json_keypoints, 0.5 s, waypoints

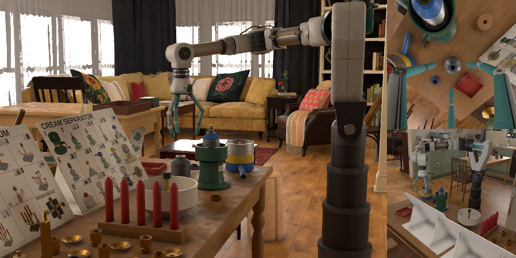R 584 -198 169, -1 0 -100, 99 12 -1, 91, tips 0 -52 199, 45 26 200, -45 26 200. Base. Camera 63 1535 457, 26 -95 -15, -96 -26 -1
{"arm": {"points": [584.6, -198.1, 289.0, 528.8, -204.8, 169.3, 638.9, -191.1, 168.7], "thumb": [0.0, -52.2, 199.1], "index": [44.7, 25.9, 199.6], "middle": [-45.1, 25.8, 199.7]}, "base": [0.0, 0.0, 0.000]}

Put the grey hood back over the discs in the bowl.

{"arm": {"points": [593.5, -203.4, 165.2, 539.2, -213.4, 45.1, 648.5, -193.1, 45.4], "thumb": [0.0, -51.5, 199.1], "index": [44.1, 25.4, 199.6], "middle": [-45.4, 25.9, 199.7]}}
